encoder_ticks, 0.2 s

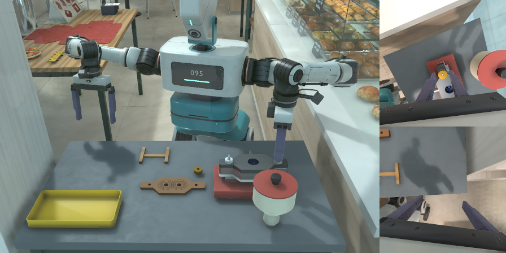R joints 146 80 -121 127 -73 98 -138, 343 -340 94, 14 1 -99, 8 -100 0, 128. L joints 123 60 -101 96 -72 106 -50, 438 344 134, 0 0 -100, 100 7 0, 42. Torso joints 192. Base. Camera 1384 386 788, -81 -27 -52, -31 95 -3
3708,2957,675,3494,1214,3166,477,128,3445,2733,898,3140,1229,3251,1484,42,192,0,0,2048

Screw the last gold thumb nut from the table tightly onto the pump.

3707,2957,675,3493,1213,3166,476,128,3460,2700,912,3128,1251,3267,1569,42,192,0,0,2048
